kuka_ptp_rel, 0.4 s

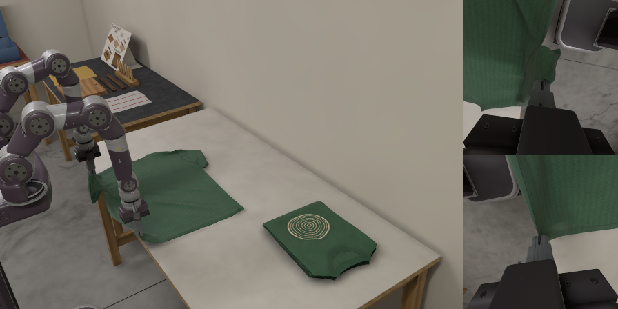R joints 10 38 44 94 -1 3 -99, 371 -245 74, 0 0 -100, 100 0 0, 2. L joints 3 36 31 113 2 1 -95, 347 203 119, -1 0 -100, -100 -1 1, 2. Torso joints 831. Base. Camera 16 -1573 1137, 43 75 -50, 85 -53 -6

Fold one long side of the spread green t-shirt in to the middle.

R: PTP_REL {A1 -0.52, A2 0.34, A3 -2.24, A4 -1.85, A5 0.51, A6 3.72, A7 0.10}
R: GRIP(0.0)
L: PTP_REL {A1 -0.37, A2 0.75, A3 -3.79, A4 -4.87, A5 1.10, A6 8.09, A7 -0.87}
L: GRIP(0.0)
